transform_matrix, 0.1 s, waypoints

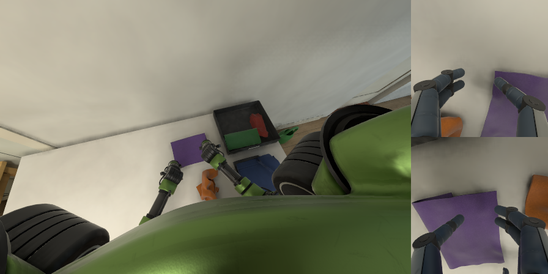R 397 -104 69, 9 0 -100, -99 6 -9, 53, tips 0 -36 145, 12 34 146, -12 34 146. L 316 108 43, -3 0 -100, 100 8 -3, 52, tips 0 35 145, 12 -34 146, -12 -34 146. Base. Camera 91 -16 955, 42 -12 -90, -26 -97 0
right matrix: -0.062 -0.994 0.094 0.397 -0.998 0.062 -0.001 -0.104 -0.004 -0.094 -0.996 0.069; gripper: 0.053; thumb: 0.000 -0.036 0.145; index: 0.012 0.034 0.146; middle: -0.012 0.034 0.146
left matrix: -0.076 0.997 -0.025 0.316 0.997 0.076 -0.002 0.108 0.000 -0.025 -1.000 0.043; gripper: 0.052; thumb: 0.000 0.035 0.145; index: 0.012 -0.034 0.146; middle: -0.012 -0.034 0.146
base: 0.000 0.000 0.000

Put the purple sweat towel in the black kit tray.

right matrix: -0.061 -0.992 0.113 0.422 -0.998 0.061 0.000 -0.104 -0.007 -0.113 -0.994 0.071; gripper: 0.052; index: 0.012 0.034 0.147; middle: -0.012 0.035 0.146
left matrix: -0.076 0.996 -0.036 0.357 0.997 0.076 0.002 0.102 0.004 -0.036 -0.999 0.071; index: 0.012 -0.035 0.146
